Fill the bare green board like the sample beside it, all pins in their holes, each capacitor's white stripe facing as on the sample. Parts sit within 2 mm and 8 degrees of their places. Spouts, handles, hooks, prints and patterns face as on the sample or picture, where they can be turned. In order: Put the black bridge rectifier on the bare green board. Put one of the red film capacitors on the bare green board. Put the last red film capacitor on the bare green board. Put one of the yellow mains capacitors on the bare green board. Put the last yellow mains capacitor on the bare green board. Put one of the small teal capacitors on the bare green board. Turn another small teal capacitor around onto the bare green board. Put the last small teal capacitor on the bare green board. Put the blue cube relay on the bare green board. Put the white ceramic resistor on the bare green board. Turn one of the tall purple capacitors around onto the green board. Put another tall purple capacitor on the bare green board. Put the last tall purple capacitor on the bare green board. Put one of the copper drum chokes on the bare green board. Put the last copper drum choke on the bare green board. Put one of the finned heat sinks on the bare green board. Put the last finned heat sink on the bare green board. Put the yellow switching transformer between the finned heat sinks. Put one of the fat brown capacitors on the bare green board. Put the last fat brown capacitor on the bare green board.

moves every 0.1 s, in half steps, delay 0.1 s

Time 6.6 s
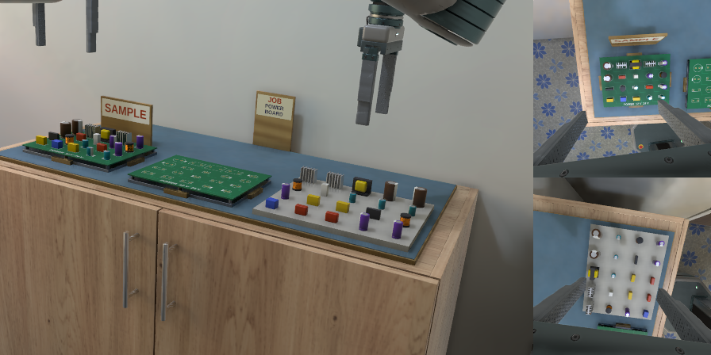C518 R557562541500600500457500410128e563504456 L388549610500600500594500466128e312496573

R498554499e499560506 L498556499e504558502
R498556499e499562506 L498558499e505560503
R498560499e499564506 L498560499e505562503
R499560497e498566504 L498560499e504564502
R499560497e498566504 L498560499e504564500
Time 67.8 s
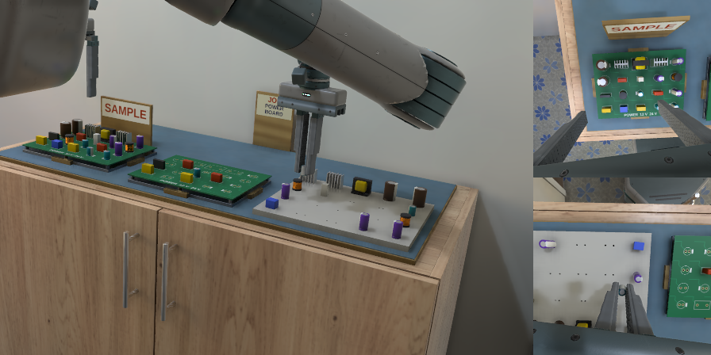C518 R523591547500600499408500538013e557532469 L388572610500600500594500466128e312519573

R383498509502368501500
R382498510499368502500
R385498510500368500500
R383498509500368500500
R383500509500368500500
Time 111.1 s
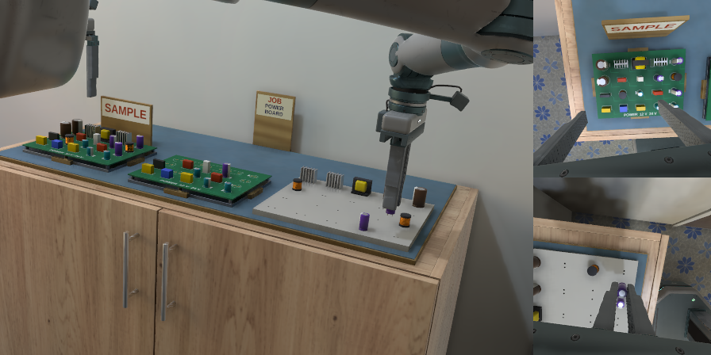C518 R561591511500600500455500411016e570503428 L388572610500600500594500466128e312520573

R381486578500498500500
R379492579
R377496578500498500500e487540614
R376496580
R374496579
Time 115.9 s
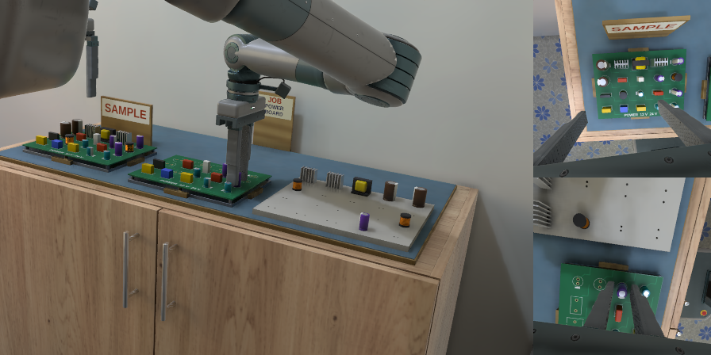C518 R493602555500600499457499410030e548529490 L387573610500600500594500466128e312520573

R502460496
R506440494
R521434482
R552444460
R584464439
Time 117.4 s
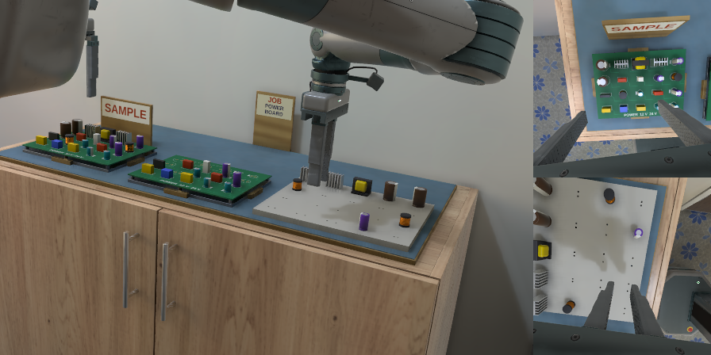C518 R537590525499600500457499410030e569510444 L388572610500600500594500466128e312519573

R601530425
R582544438
R552556460
R528556479
R509548491
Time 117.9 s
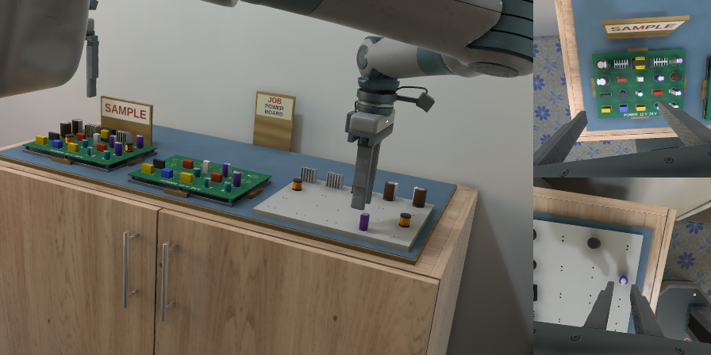C518 R553596513499600500457499410030e570507433 L388572610500600500594500466128e312519573

R502534496
hold
hold
hold
hold
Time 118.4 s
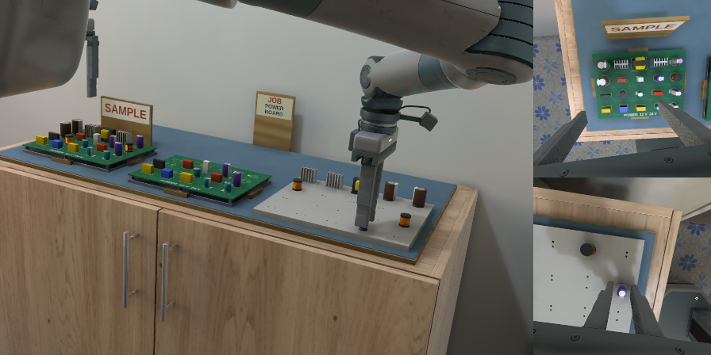C518 R554603512500600500457499410030e570509433 L388573610500600500594500466128e312519573

hold
hold
hold
R496498500
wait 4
R498496499500500500483
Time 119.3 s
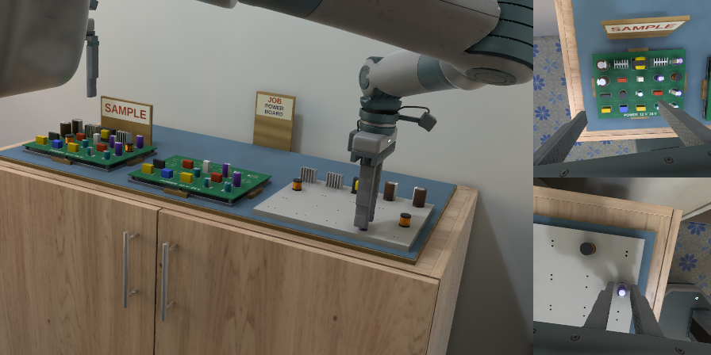C518 R554603512500600500457499410030e569509433 L388573610500600500594500466128e312519573

hold
hold
hold
R498492499501500498496
R498478499
R497460501
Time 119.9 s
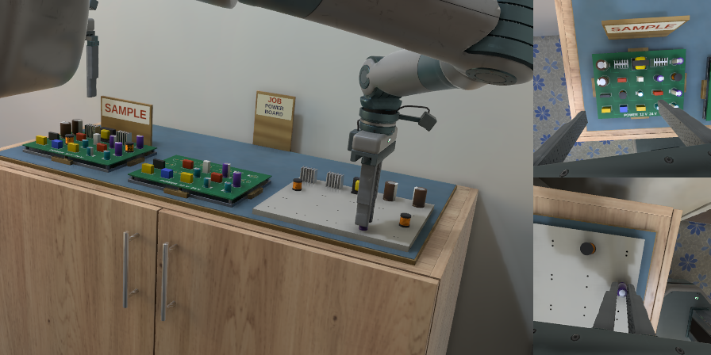C518 R554603512500600500457500410016e570509433 L388573610500600500594500466128e312519573

R494438503
R480430519
R459436546e502496551
R434452573e498516583
R416468598e492528614
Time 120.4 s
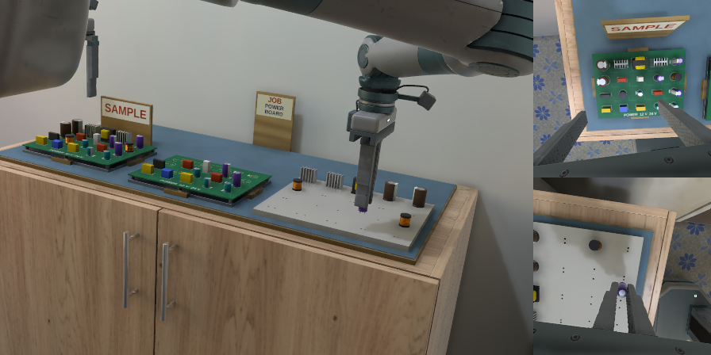C518 R552593515500600500457500410016e570507434 L388572610500600500594500466128e312519573

R408480609500498500500
R403490613
R401494614
R401496614
R401496614
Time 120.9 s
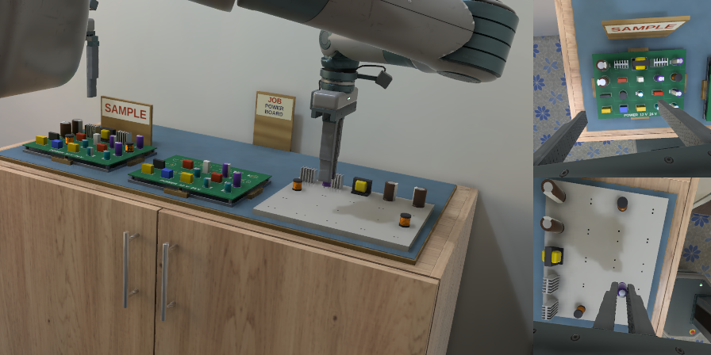C518 R534590537500600499457500410016e566515461 L388573610500600500594500466128e312519573

R400498616
R400498616
R401500614
R403504609
R409510603
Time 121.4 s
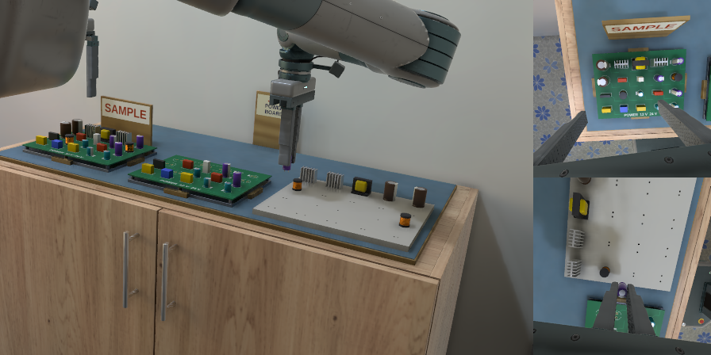C518 R515590559500600499457499409016e554520487 L387573610500600500594500466128e312519573

R425522586e433514598
R445534563e445518570
R465542538
R482538520
R492530507
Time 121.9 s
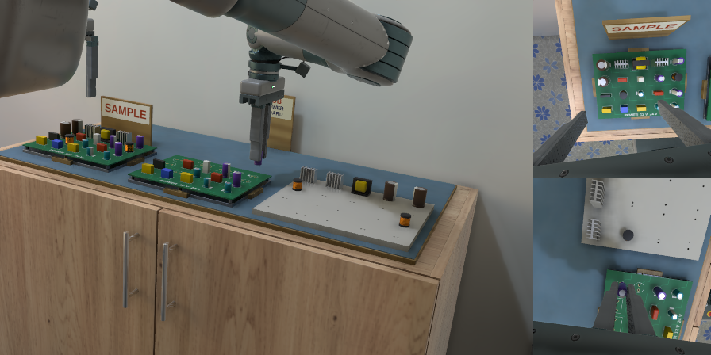C518 R503594573500600499458499409016e545523499 L387573610500600500594500466128e312520573

hold
hold
hold
hold
hold
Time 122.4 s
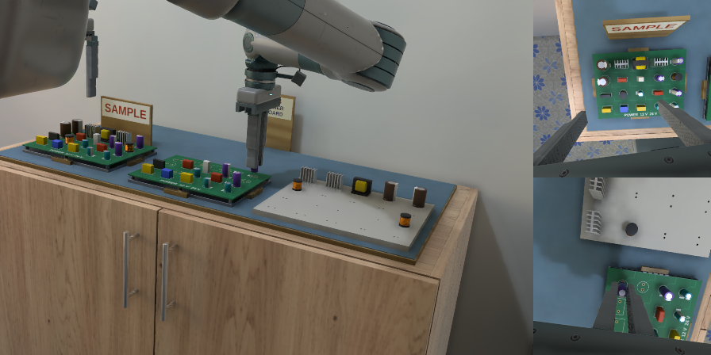C518 R502598574500600500458500409016e544525500 L387573610500600500594500466128e312520573

hold
R502498496
hold
hold
hold
R501498498
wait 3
R499502497500502500500
R499506497500504500500
R499510497
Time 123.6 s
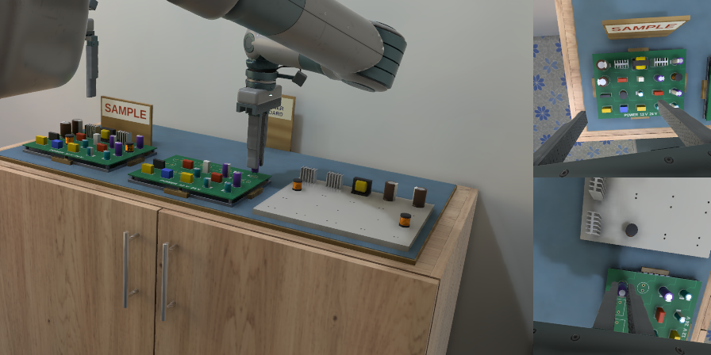C518 R502598574500600500457500410016e544525500 L387573610500600500594500466128e312520573

R499512497
R501514498
R501514498
hold
hold
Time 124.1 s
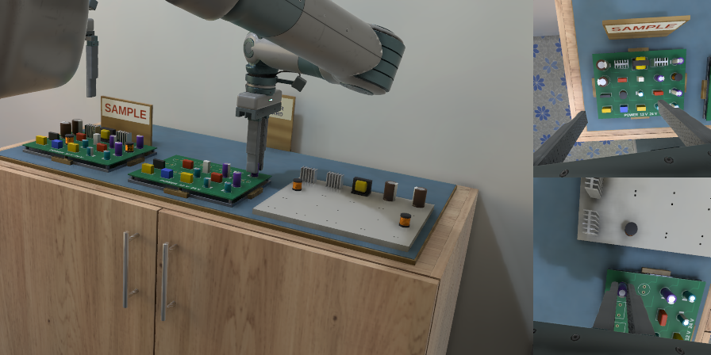C518 R502601574500600500456500410016e543527499 L387573610500600500594500466128e312520573

R499502497
hold
hold
R499502497500500500518
hold
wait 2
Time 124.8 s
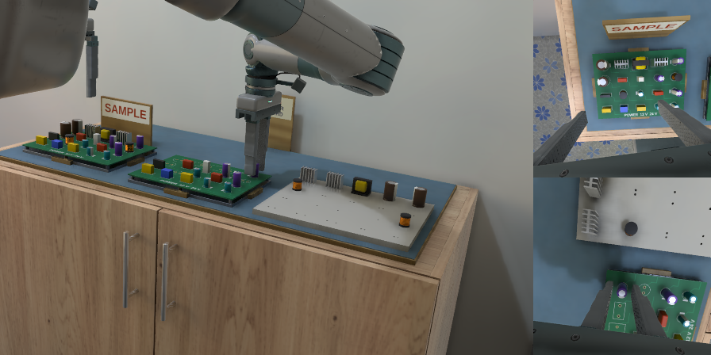C518 R502602574500600500456500410034e543527499 L387573610500600500594500466128e312520573

R499488497
R501476498
R502456496
R505438496
R524434486500502500500
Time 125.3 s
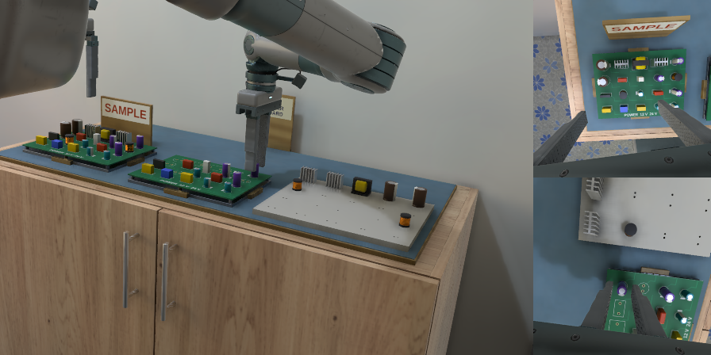C518 R502598574500600500456500410034e544526499 L387573610500600500594500466128e312520573

R558444470500506500500
R589466455500510500500
R608486445500516500500
R606512444500516500500
R593540451500514500500e535502437
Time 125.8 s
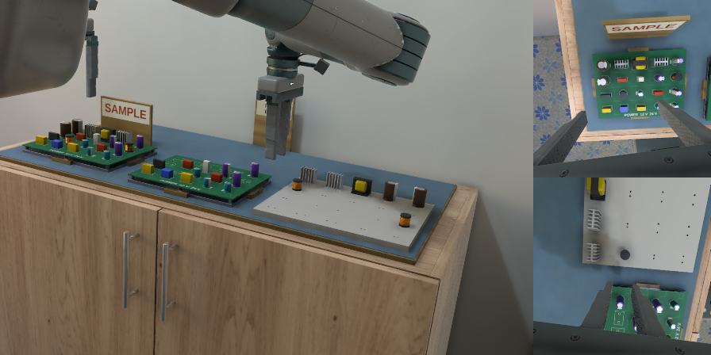C518 R517591567500600500450500413034e553521489 L387573610500600500594500466128e312520573

R569560462
R542570478
R520564488500502500500
R506552494
R501534498
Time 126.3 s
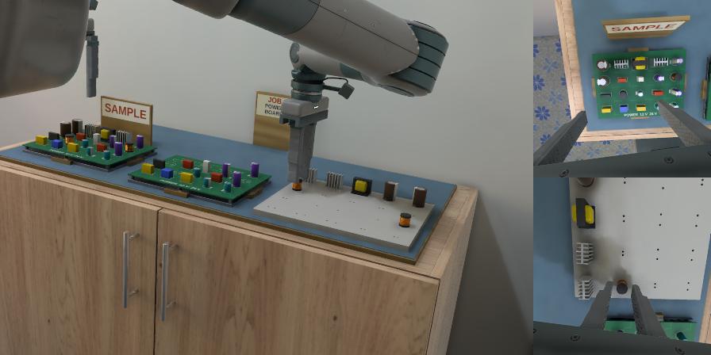C518 R526602562500600500447500415034e555523483 L387573610500600500594500466128e312519573

hold
hold
hold
hold
R499498497500500500483
hold
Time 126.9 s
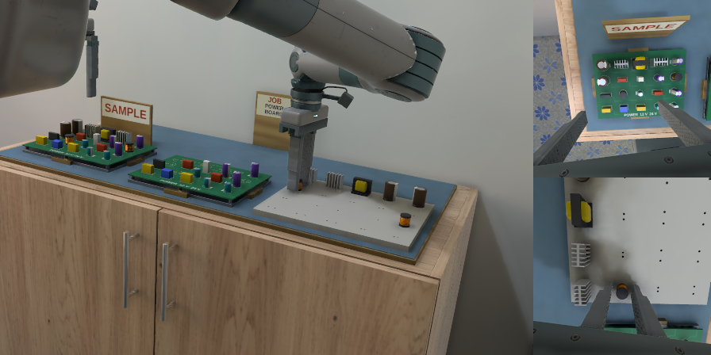C518 R526605562500600500447500415034e555525483 L387573610500600500594500466128e312519573

hold
hold
R499496497
R499482497500500500496
R498466499
R494444499
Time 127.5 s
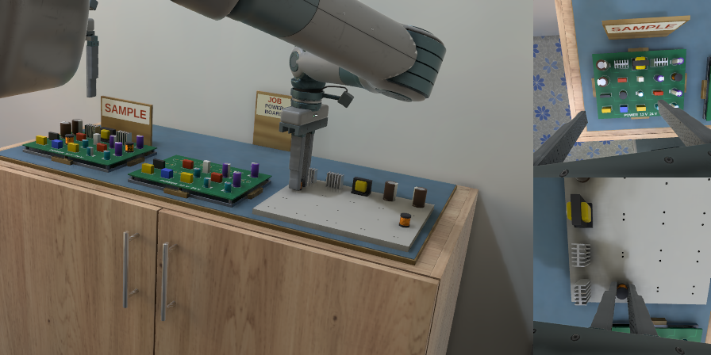C518 R526603562500600500447500415019e555525482 L388573610500600500594500466128e312519573

R484430500
R452428503500498500500
R419434510500496500500
R385452514500492500500
R365468517500492500500
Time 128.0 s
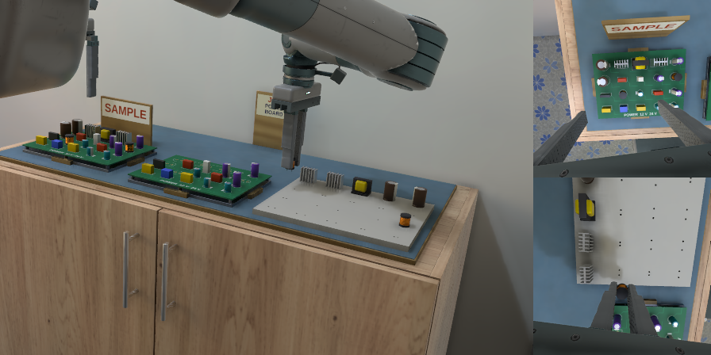C518 R517592563500600500448500415019e554521487 L388572610500600500594500466128e312519573

R356482517500492500500e448510578
R352490516500492500500
R352494516500490500500
R352498516500490500500
R352500516499490502500
